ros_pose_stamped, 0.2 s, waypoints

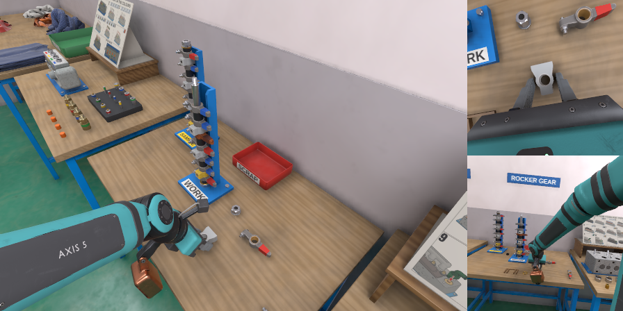R 551 276 16, 50 5 -87, 10 -99 0, 43. Base. Camera 406 -83 633, 43 63 -65, 82 -57 0
pose: {position: {x: 0.5508, y: 0.2763, z: 0.0160}, orientation: {x: -0.965, y: -0.049, z: -0.258, w: 0.012}}
gripper: {position: 0.0429}
base: {forward: 0.0000, left: 0.0000, turn_left: 0.000}

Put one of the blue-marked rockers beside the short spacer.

pose: {position: {x: 0.5505, y: 0.2772, z: 0.0378}, orientation: {x: -0.965, y: -0.049, z: -0.258, w: 0.012}}
base: {forward: -0.0001, left: 0.0000, turn_left: 0.000}
